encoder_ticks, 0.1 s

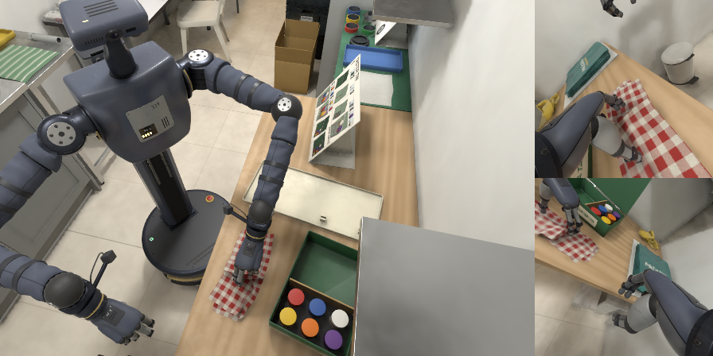R joints 43 72 -47 107 73 -54 6, 527 -343 135, 0 0 -100, 91 41 0, 35, tips 15 22 124, 24 72 126, 6 72 125, -10 40 66, -21 38 59. L joints 88 18 -118 81 95 -25 -4, 566 -22 40, 0 0 -100, -43 90 0, 90, tips 15 6 125, 24 -99 126, 6 -99 125, -10 -40 66, -21 -39 60. Torso joints 701. Base. Camera 874 -206 1002, -44 40 -81, 67 74 0
2541,2872,1509,3268,2877,1430,2121,35,15,22,124,24,72,126,6,72,125,-10,40,66,-21,38,59,3051,2256,708,2969,3130,1768,2007,90,15,6,125,24,-99,126,6,-99,125,-10,-40,66,-21,-39,60,701,0,0,2048

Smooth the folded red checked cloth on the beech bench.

2548,2815,1496,3270,2816,1413,2167,35,15,22,124,24,73,126,6,72,125,-10,40,66,-21,39,59,3066,2275,704,2998,3119,1767,2028,90,15,6,125,24,-99,126,7,-100,125,-10,-40,66,-21,-40,59,700,0,0,2048
